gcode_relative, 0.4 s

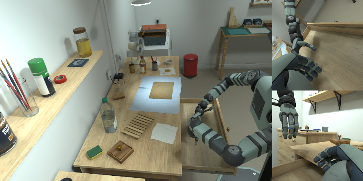R 430 -108 822, -14 82 -56, 85 39 36, 48, tips 12 9 104, 18 70 106, 4 70 105, -10 70 103. L 444 64 874, 0 0 -100, 20 98 0, 45, tips 13 -11 104, 18 -68 105, 4 -68 106, -10 -68 102. Base. Camera 554 978 1858, 21 -81 -54, -98 -19 -10

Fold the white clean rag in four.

T1 G91 G1 X34.9 Y26.2 Z4.2 A-11.2 B-6.2 C10.6 S48.2
T2 G91 G1 X0.9 Y-11.7 Z-5.6 A0.0 B0.0 C0.0 S44.5
